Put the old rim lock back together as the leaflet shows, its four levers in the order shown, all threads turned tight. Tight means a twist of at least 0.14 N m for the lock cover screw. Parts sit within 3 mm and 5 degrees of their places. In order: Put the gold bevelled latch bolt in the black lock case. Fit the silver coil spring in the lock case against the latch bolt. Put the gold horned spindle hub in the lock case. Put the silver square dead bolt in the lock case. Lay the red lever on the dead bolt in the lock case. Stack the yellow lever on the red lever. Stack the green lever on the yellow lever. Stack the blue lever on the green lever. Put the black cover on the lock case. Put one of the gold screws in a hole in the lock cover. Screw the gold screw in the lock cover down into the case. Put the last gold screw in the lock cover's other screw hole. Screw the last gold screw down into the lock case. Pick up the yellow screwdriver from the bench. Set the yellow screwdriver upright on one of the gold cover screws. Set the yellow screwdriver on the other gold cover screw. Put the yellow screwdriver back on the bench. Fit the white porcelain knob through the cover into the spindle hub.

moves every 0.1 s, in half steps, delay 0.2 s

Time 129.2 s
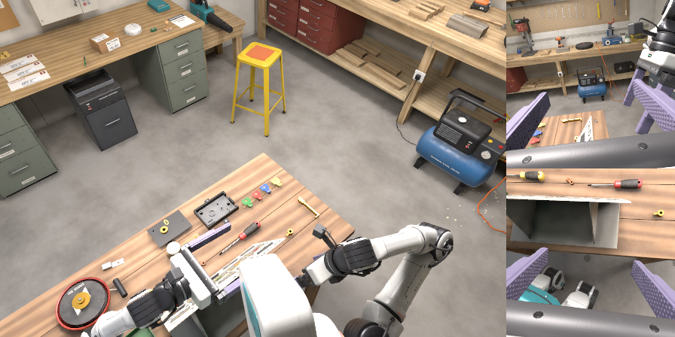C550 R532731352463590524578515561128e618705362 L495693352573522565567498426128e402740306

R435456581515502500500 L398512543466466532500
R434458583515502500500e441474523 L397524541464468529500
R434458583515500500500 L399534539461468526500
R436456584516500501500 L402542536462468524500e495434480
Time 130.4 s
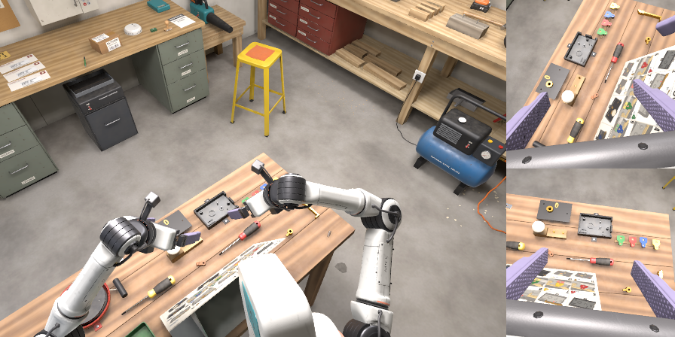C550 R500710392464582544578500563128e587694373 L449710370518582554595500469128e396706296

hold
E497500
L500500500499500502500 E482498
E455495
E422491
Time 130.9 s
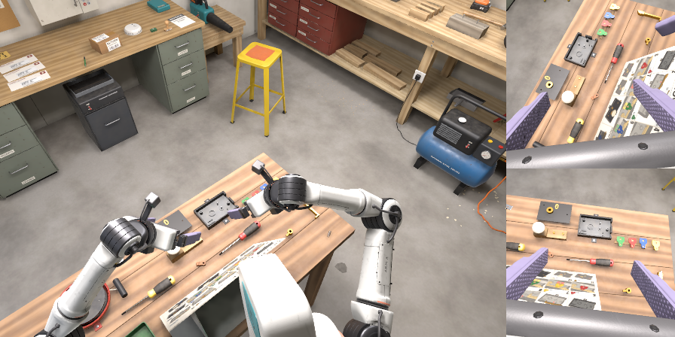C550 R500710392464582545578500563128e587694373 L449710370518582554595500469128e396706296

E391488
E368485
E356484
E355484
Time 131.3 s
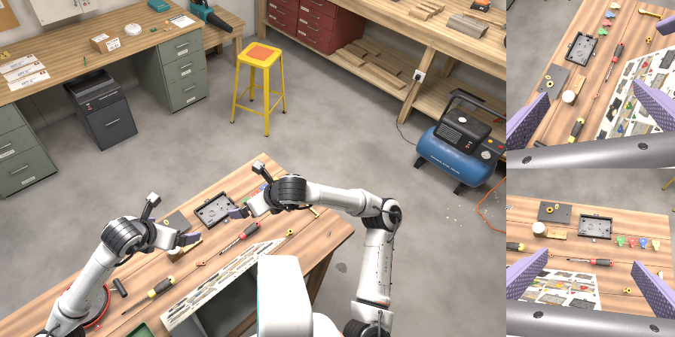C550 R500710392464582544578500563128e587694373 L449710370517582554595500469128e397706296

E366485
E388488
E419491
hold
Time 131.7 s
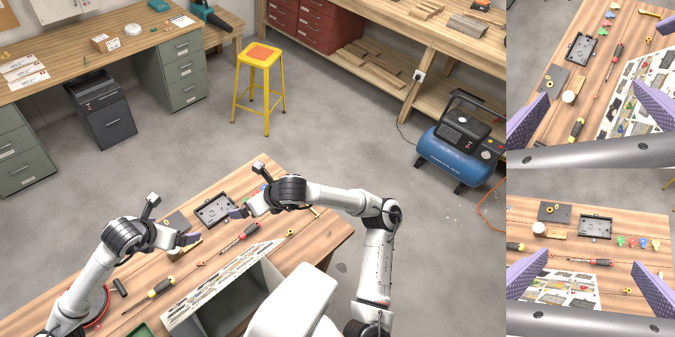C550 R500710392464582544578500563128e587694373 L449710370518582554595500469128e397706296

hold
hold
hold
hold
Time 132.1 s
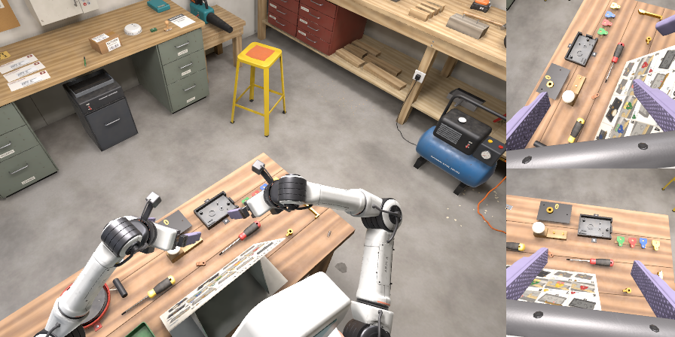C550 R500710392464582544578500563128e587694373 L449710370518582554595500469128e397706296

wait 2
E503500
E519502
E547506
E581510
E612514
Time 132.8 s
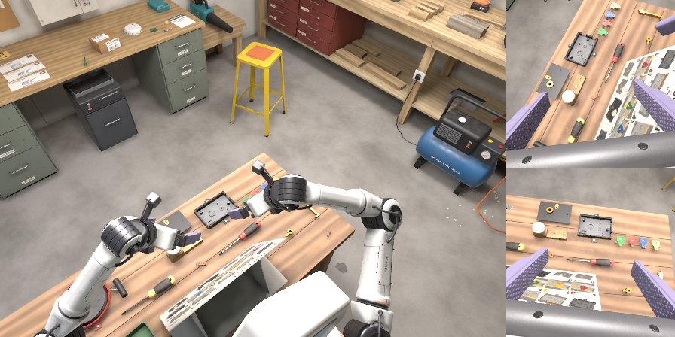C550 R500710392464582544578500563128e587694373 L449710370518582554595500469128e397706296

E634517
E646519
E646518
E635517
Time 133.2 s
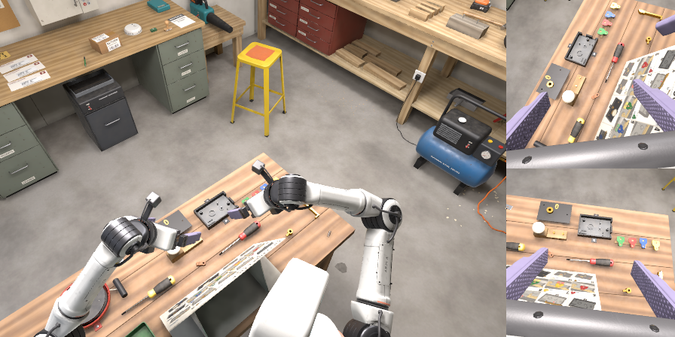C550 R500710392464582544578500563128e587694373 L449710370518582554595500469128e397706296

E612514
E581510
hold
hold
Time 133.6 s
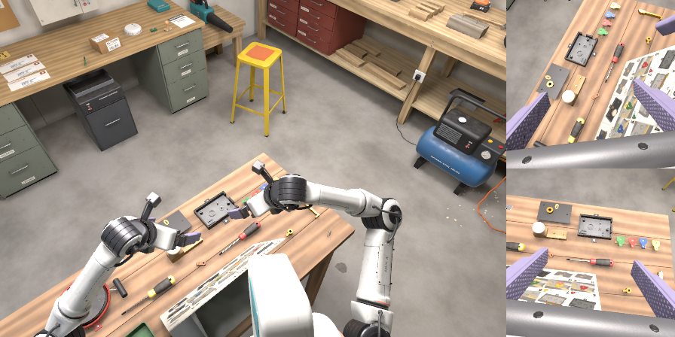C550 R500710392464582544578500563128e587694373 L449710370518582554595500469128e397706296

hold
hold
hold
hold
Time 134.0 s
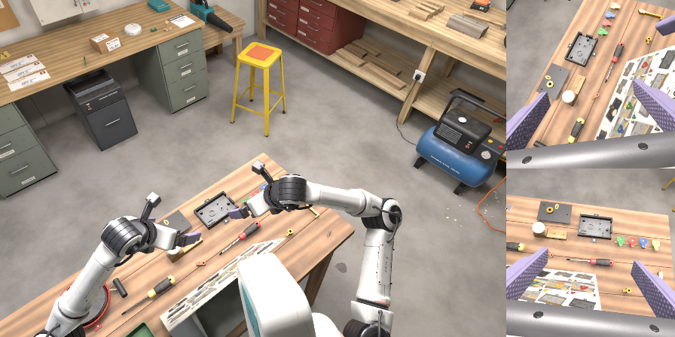C550 R500710392464582544578500563128e587694373 L449710370518582554595500469128e397706296

hold
B499500498
B492500491
B480500478
R506498495 B467501463
R508496494 L507496496 B456502450
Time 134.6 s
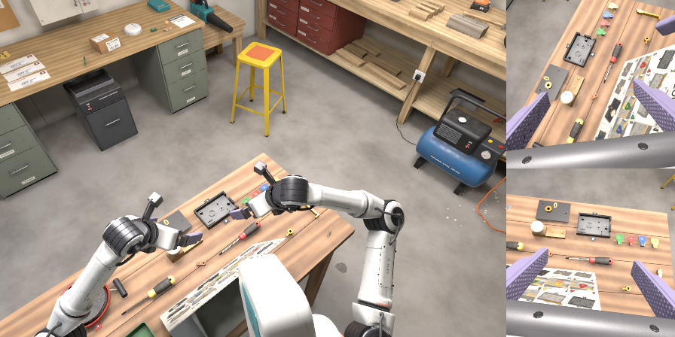C550 R507710389466582546581500559128e592694367 L455710368520582553593500465128e399706297

B447503440
B441504434
R500498498 B437504430
B436504428
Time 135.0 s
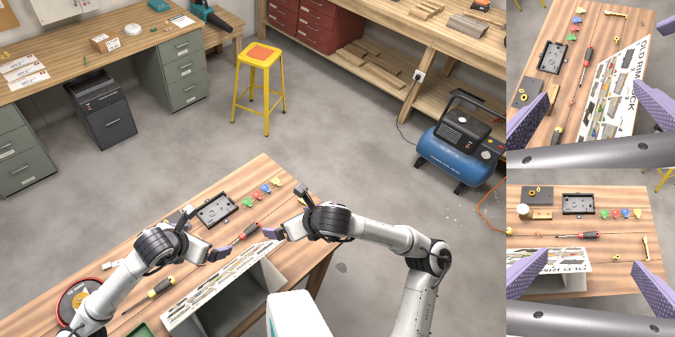C550 R537710366475582551590500543128e615694332 L483710356530582549585500448128e413706297

R500500498500502500500 B438504429
L500500500 B443504434
B450503442
R497500504500500498500 B458502453
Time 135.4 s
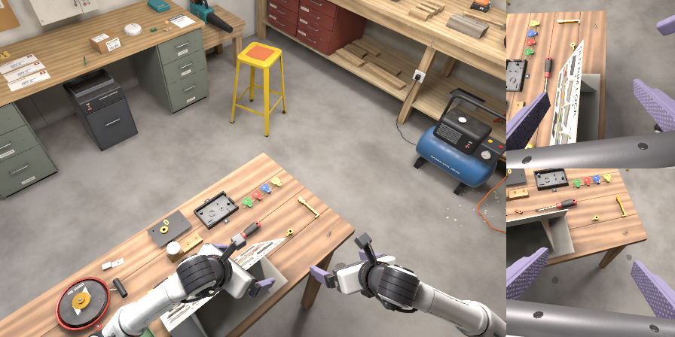C550 R565710334486582556597501523128e634694285 L510710336539582542573501431128e429706293

L498502502 B469501465
L496502503 B481501478
B494500490
R497504505 B505500494
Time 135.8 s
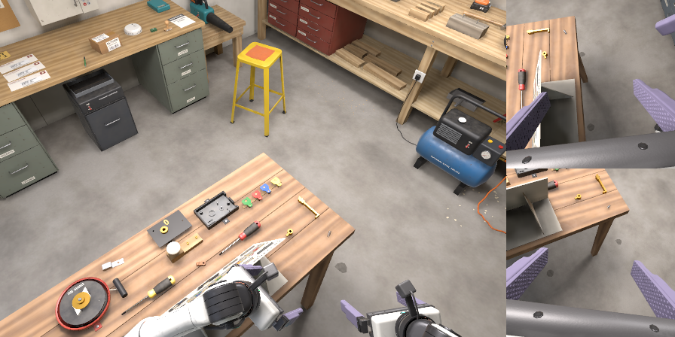C550 R575709319492582557599500514128e640694258 L519709325542582538566501425128e437706290

L499502504 B513500488
B520500478
R502500501 B528499468
B535498459
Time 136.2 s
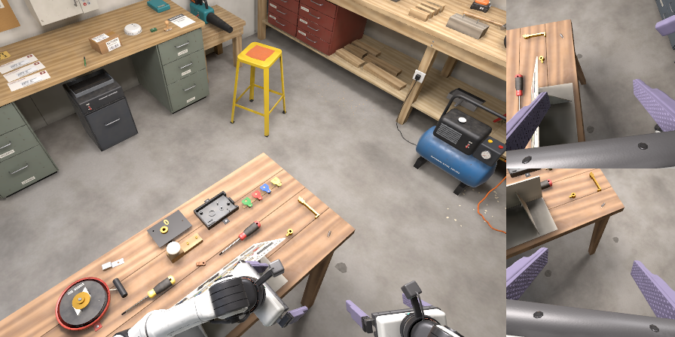C550 R579710322495582557599500510128e642694259 L524710331544582536563500422128e441706298

R503502503 L504502505 B542498452
B548498445
L503500501 B554497438
B559496433
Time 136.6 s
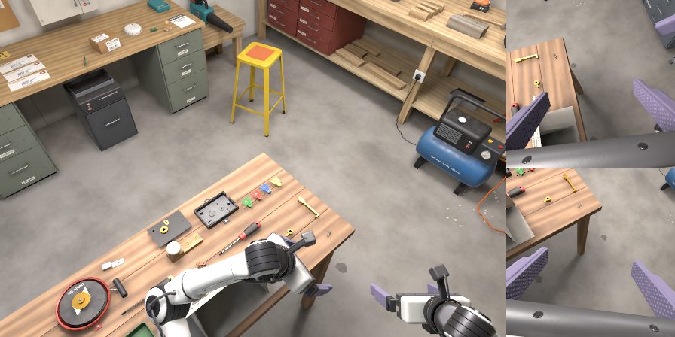C550 R600710332503582557600500496128e653694260 L546710348549582530551500414128e459706327

R504502500 B563496429
B566495425
L502500499 B568495421
B570495420
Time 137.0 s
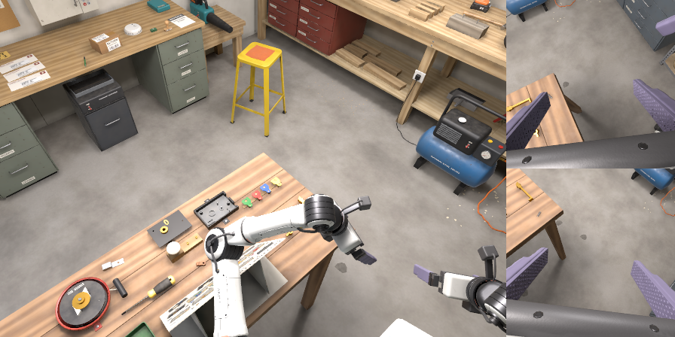C550 R632710340515582555597500474128e669694258 L584710368554582518532500405128e494706366

B571495420
B570494420
B568494421
B566495424
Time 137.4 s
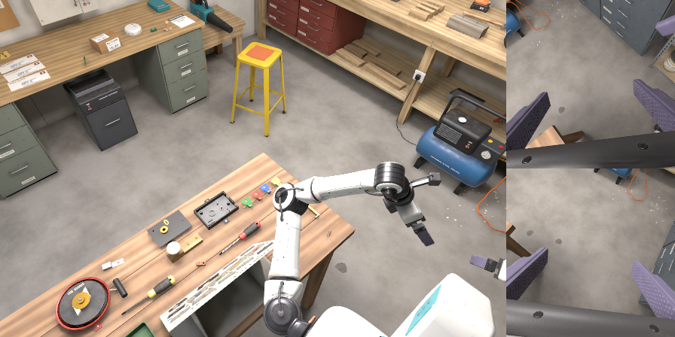C550 R671710341528582550588500452128e686694252 L631710379557582504508500400128e543706399

B563496428
B560497432
B555497437
B549497444
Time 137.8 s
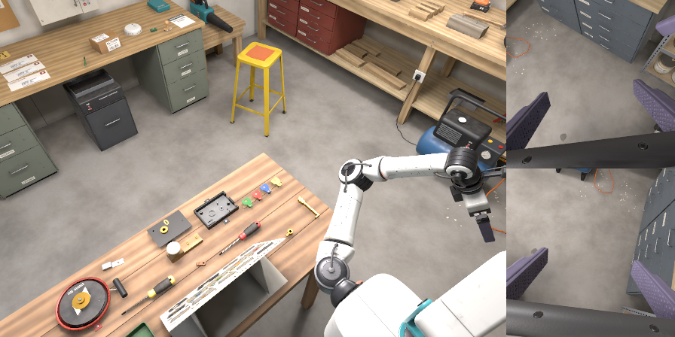C550 R708710332539582542573500432128e700694244 L679710379556582490483500401128e593706418

B543498451
B536499459
R497498501 B529499467
R497498501 L496500501 B521499475
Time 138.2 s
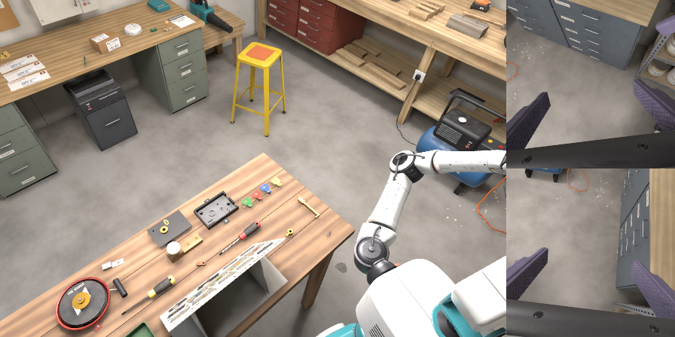C550 R727710323544582536564500423128e709694236 L704710374554582483470500404128e630706425

L496498501 B514500484
R498498501
L497498503 B505500504
B511500513
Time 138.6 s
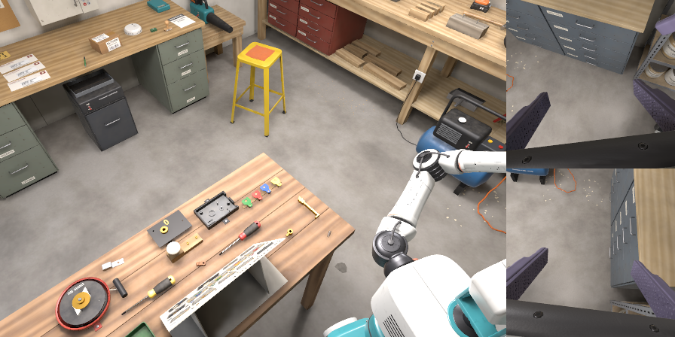C550 R735710320546582534559500420128e711694233 L714710371553582481465500406128e642706426

B520501523
R505504504 L505504504 B529501532
R503502505500498500500 B538501541
B545502549
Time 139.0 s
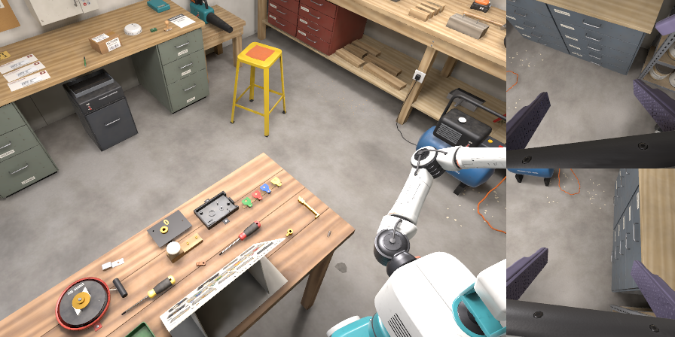C550 R740710331544582537564500424128e723694243 L716710381555582484472501404128e641706431

R501502503 L501502503 B551503557
B557503563
B562504569
B565504573
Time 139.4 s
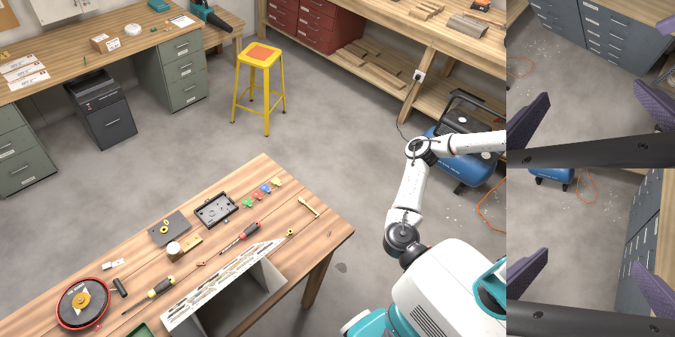C550 R754710367536582545579500438128e751694272 L721710411557582495491501400128e638706444

B567505576
B569505577
B570505578
B569505577
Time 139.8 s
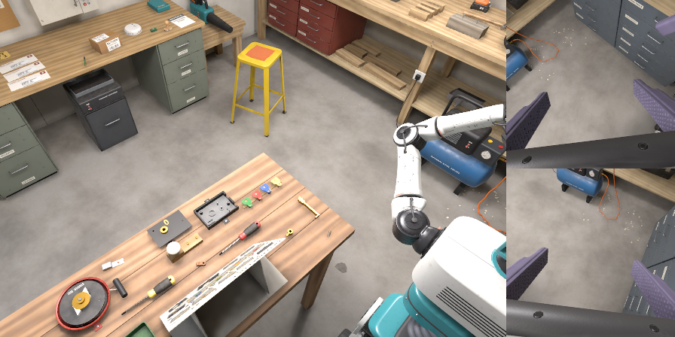C550 R762710407526582551589500455128e780694319 L720710443557582507511500401128e632706461

B566505575
B563504571
B559504567
B555503561
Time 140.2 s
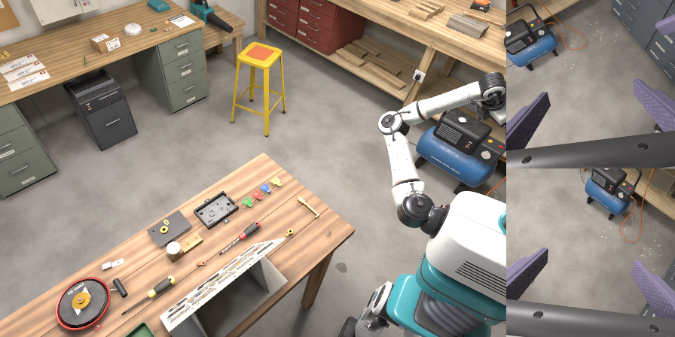C550 R760710457512582556598500479128e798694371 L710710482553582521536500407128e621706475

B549503554
B542502547
B534501539
R500498496 B526500529
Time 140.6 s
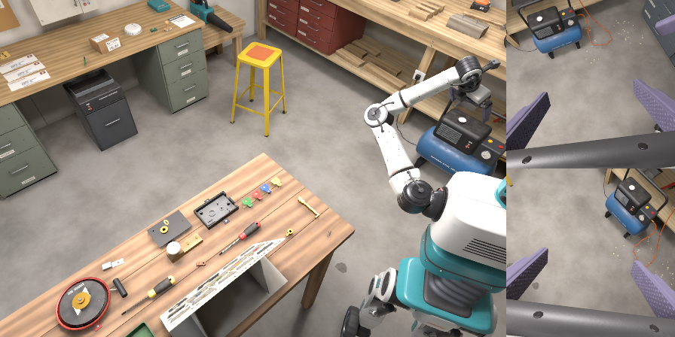C550 R752710488503582557600500495128e804694412 L699710505549582529550500413128e612706484

L503498497 B517500519
B508500510
R501498497 B502500505
B500500507
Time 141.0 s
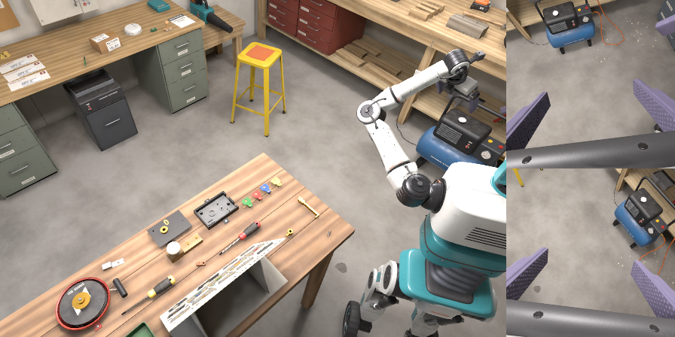C550 R748710498500582557600500500128e804694427 L695710512548582531554500416128e608706487

B500500514
B500500523
B500500531
R497500499 B500500537
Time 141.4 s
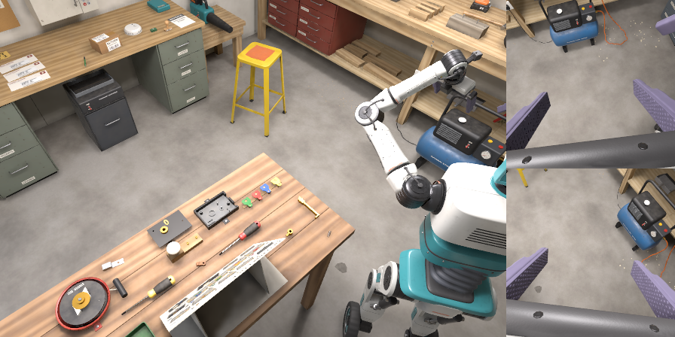C550 R744710500497582558600500504128e803694432 L690710512546582533558500418128e604706484

B500500544
L498500501 B501500550
R498500500 B501500556
B500500561
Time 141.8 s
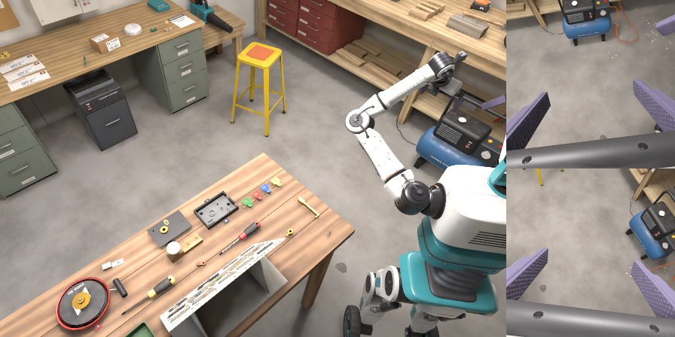C550 R726710507489582557598500519128e796694446 L671710511541582540570500428128e592706472

B500500566
B500500571
B500500575
L498500500 B500500578
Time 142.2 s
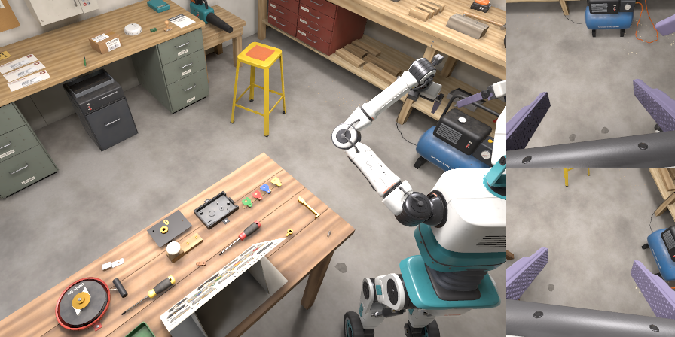C550 R701710512478582553592500539128e782694467 L646710505532582548583500444128e577706452

R498500500 L498500498500498500500 B500500580
B500500581
B500500582
B500500583
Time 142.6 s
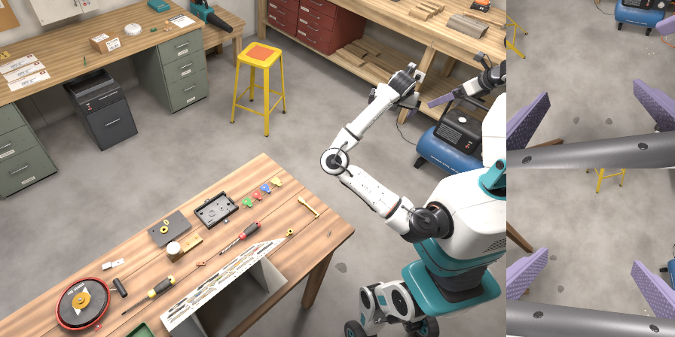C550 R673710512467582547582500558128e760694487 L621710493521582553593500464128e565706423

B500500583
B500500582
B500500580
B500500578
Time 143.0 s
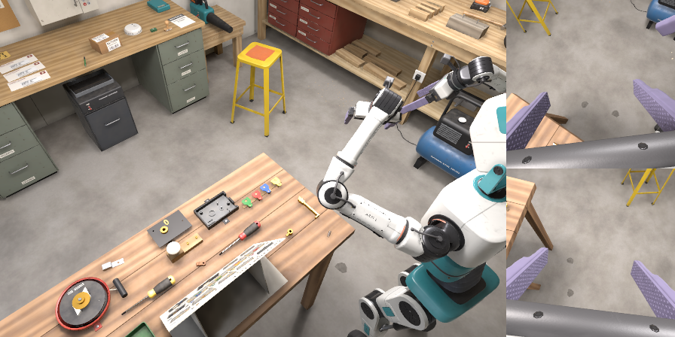C550 R642710505456582537564500577128e732694502 L597710473507582557599500488128e560706391

B500500575
B500500571
B500500566
L502500501 B500500562
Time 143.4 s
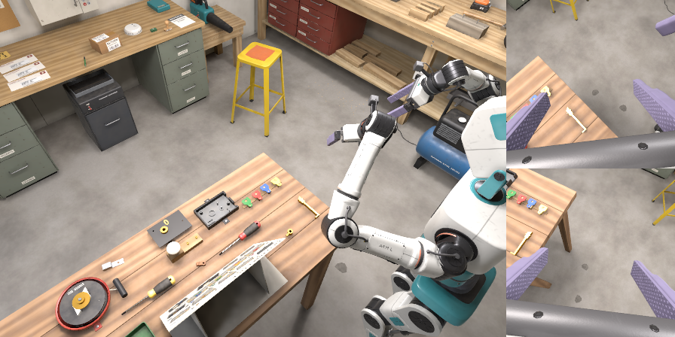C550 R617710492449582526545500589128e705694510 L580710450493582557599500511128e562706362

B500500557
R501500501 B500500550
B500500544
B500500538
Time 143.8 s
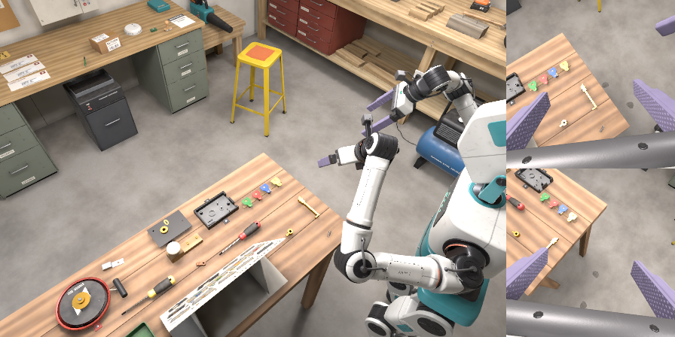C550 R600710478445582517529500596128e683694511 L571710431484582555596500528128e569706341

B500500531
L500500503 B500500523
R501500502 L499500503500502500500 B500500515
R504500502 L502500503 B500500508
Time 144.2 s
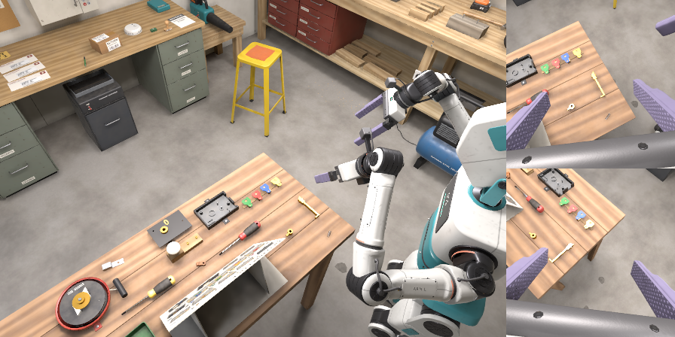C550 R591710468444582511519500598128e671694510 L567710419478582553593500538128e574706329

L501500502
hold
hold
hold
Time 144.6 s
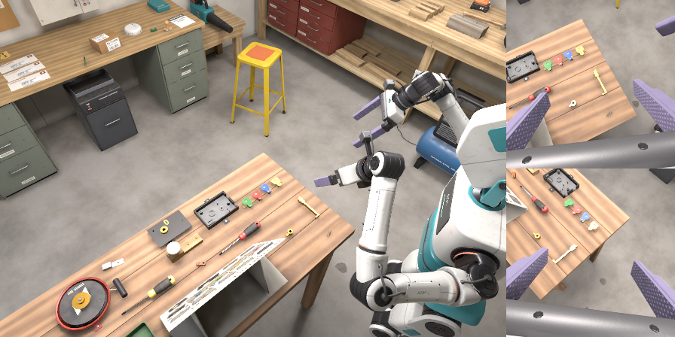C550 R591710468443582511518500598128e670694510 L567710418478582553592500538128e575706328

R480510525500502500460
R461522551500506500460
R446534568500508500460
R437542573500510500460
R435548572500512500460
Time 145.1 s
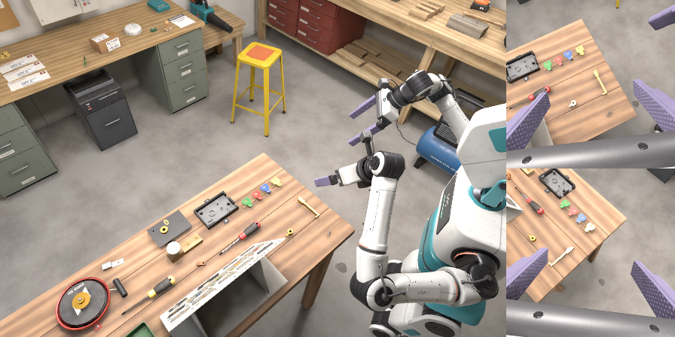C550 R585713475444582512521500598114e669698511 L567710418478582553592500538128e575706328

R434552568501514502460
R433558562501516502462
R433564554501516502500
R436572545501518502500
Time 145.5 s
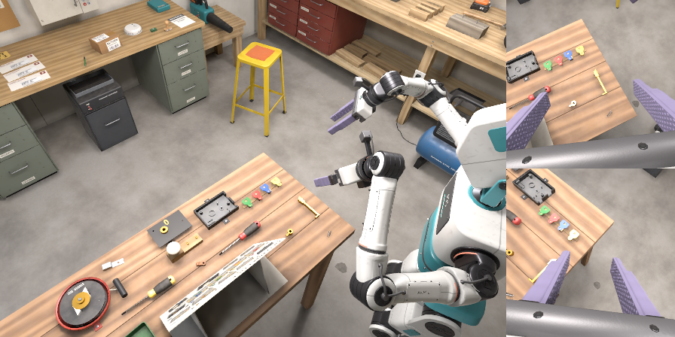C550 R571724490446582517530500595041e665704511 L567710418478582553592500538128e575706328

R439578534501520502500
R442586518501522502500
R450592499501524502500
R461594480501524502500
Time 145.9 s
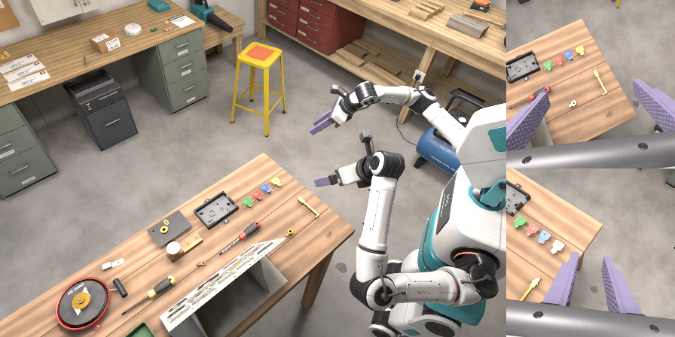C550 R557740499449582524543500590036e657711508 L567710418478582553592500538128e575706328

R473592461501522502500
R485586446501522502500
R496580434500520500500
R505572426500518500500
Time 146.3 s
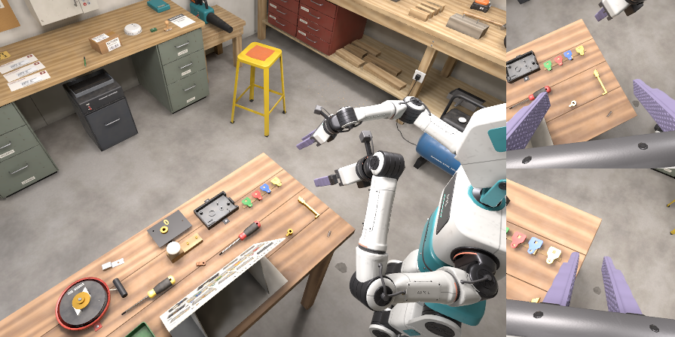C550 R550763492454582534560500580036e648718501 L567710418478582553592500538128e575706328

R511568420500516500500e465518460
R518562416500514500500e467520459
R521556413500512500500
R524554411500512500500
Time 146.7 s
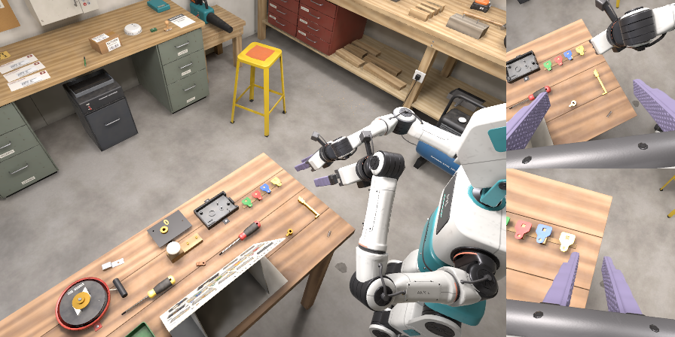C550 R551776477458582539568500573036e640723493 L567710418478582553592500538128e575706328

R528552414500510500500
R527546424500508500500
R523540438500506500500
R514524465
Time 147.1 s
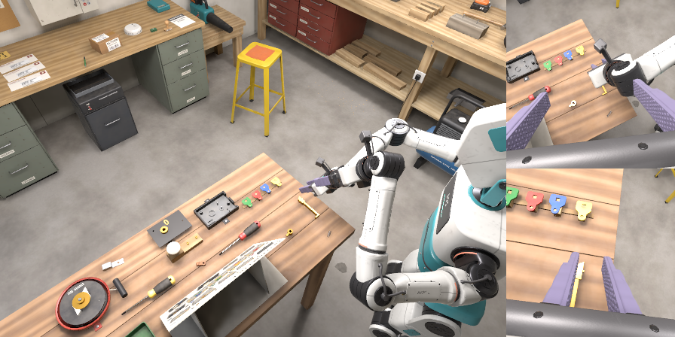C550 R557788458462582543574500567036e634730483 L567710418478582553592500538128e575706328

hold
R500500500
hold
R500502500
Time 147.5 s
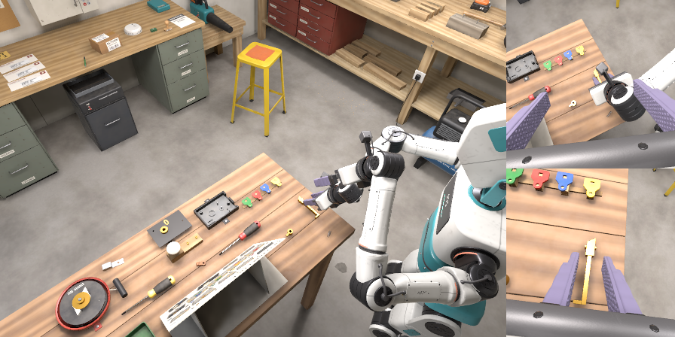C550 R559792452462582544576500565036e633731480 L567710418478582553592500538128e575706328

R498514501497500499500
R498526501
R498532501
R499532498500498500500
R500530500
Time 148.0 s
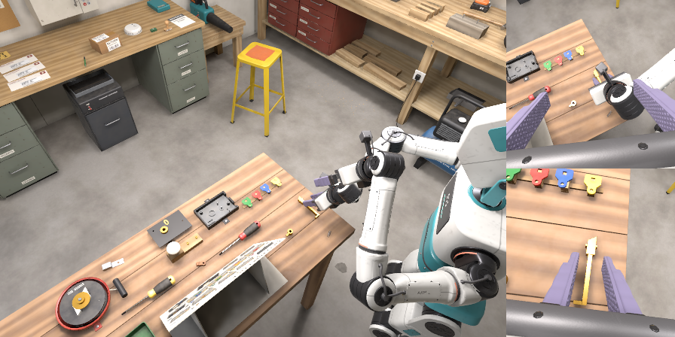C550 R559796452463582543576500565036e633734480 L567710418478582553592500538128e575706328

R500528500
R500518500
hold
hold
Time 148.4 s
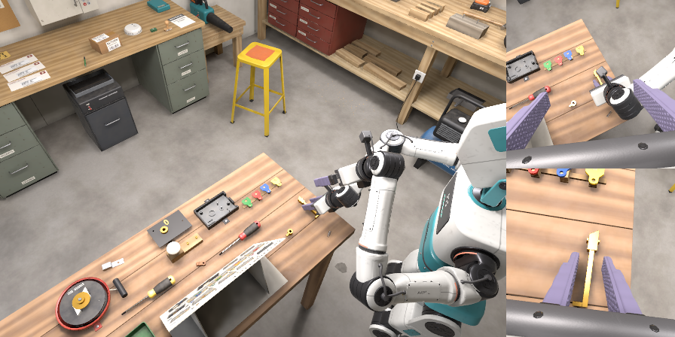C550 R559802452462582542575500566036e633737480 L567710418478582553592500538128e575706328

R500500500500500500464
hold
hold
hold
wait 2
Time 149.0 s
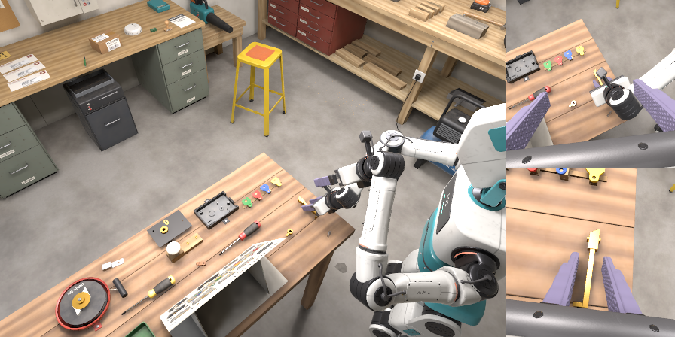C550 R559802452462582543575500566021e633737480 L567710418478582553592500538128e575706328

hold
hold
R503474508500496500500
R505448523500492500500 L500504500500502500460
R510442553500482500500 L506528501494508499460
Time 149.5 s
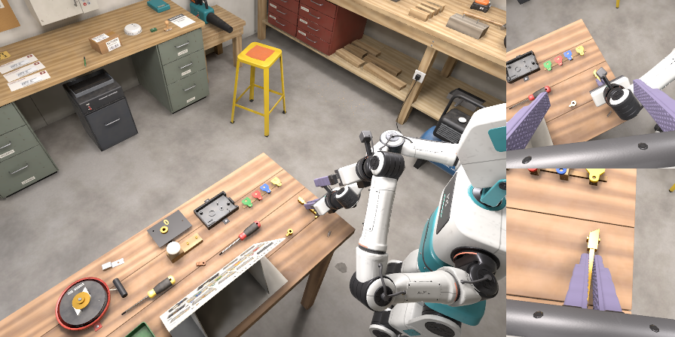C550 R559800452462582542574500567007e634736481 L567710418478582553592500538128e575706328

R514452579499470498500 L512558504488516496460
R515462595499464498500 L516584506482524495500
R517468598500464500500 L518600505480528494460
R519472597501464502500 L517606501478530495460
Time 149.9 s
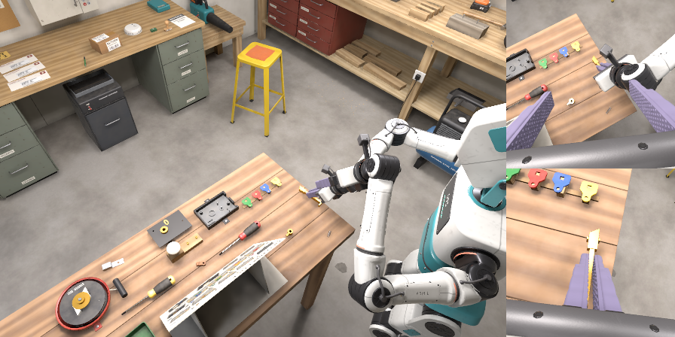C550 R561790465456582535562500578007e645729499 L568718418484585550595500530094e574711328

R518474595503464501500 L517606501476530496473
R516480582502470499500e579484554 L518606503476530496500
R511486562500476500500 L515606502477530498500
R506492532 L514604500477530501500
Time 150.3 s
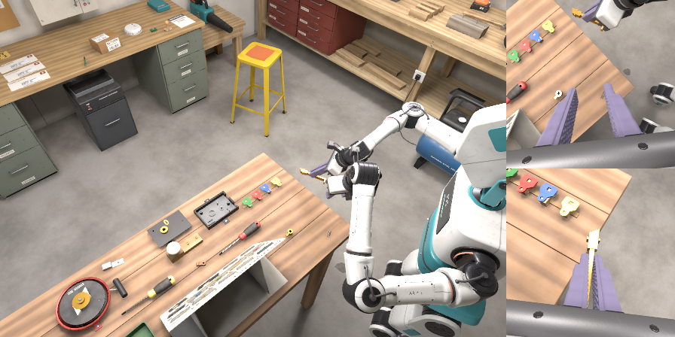C550 R565784486447582523539500592007e664726515 L572741419497593537600500508040e572720331

R502498511 L514604500478530502500
R501500502502500499500 L513606501479530504500
R500500500 L513606501477530505500
L513608501477530505500
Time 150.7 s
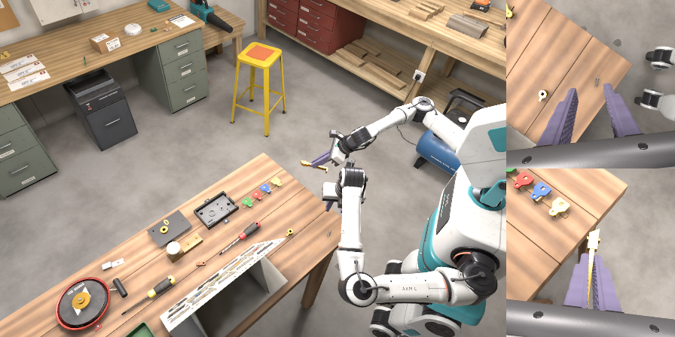C550 R566783492445582518532500595007e669726517 L575765419503598520599500485040e571728337

L511606502480528506500
L508592502485522507500
L506574501490516506500
L503542501495508503500
